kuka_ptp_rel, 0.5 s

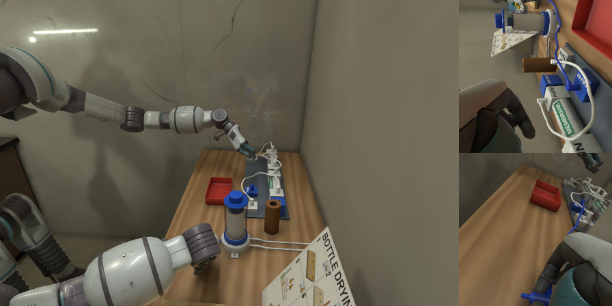R joints 52 25 -46 77 76 -75 -47, 683 -44 18, -15 2 -99, 18 98 0, 0, tips 24 43 132, 27 71 135, 9 55 79. L joints 44 50 -23 71 103 -46 -122, 843 503 158, 81 7 -58, -12 99 -5, 13, tips 24 -35 133, 26 -82 135, 9 -54 93. Torso joints 552. Base. Camera 841 -648 724, -10 89 -44, 99 11 -1

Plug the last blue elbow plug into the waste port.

R: PTP_REL {A1 -2.06, A2 1.04, A3 -2.85, A4 20.84, A5 -15.88, A6 4.41, A7 15.86}
L: PTP_REL {A1 0.25, A2 -0.25, A3 -0.08, A4 -0.54, A5 0.02, A6 -0.18, A7 -0.26}
